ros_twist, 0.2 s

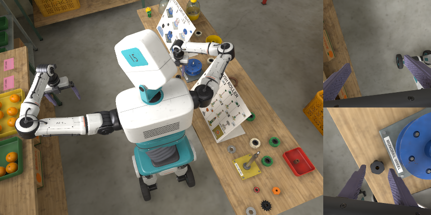R 482 -262 58, 0 0 -100, -49 -87 0, 54. L 355 455 239, 0 0 -100, 0 -100 0, 128. Base. Camera -511 79 1313, 51 -10 -85, -28 -96 -5

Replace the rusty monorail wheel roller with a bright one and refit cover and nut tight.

right_twist: {linear: {x: -0.002, y: -0.004, z: -0.094}, angular: {x: 0.00, y: 0.00, z: 0.00}}
right_gripper: {position: 0.054}
left_twist: {linear: {x: 0.000, y: 0.000, z: 0.000}, angular: {x: 0.00, y: 0.00, z: 0.00}}
left_gripper: {position: 0.128}
cmd_vel: {linear: {x: 0.000, y: 0.000}, angular: {z: 0.00}}
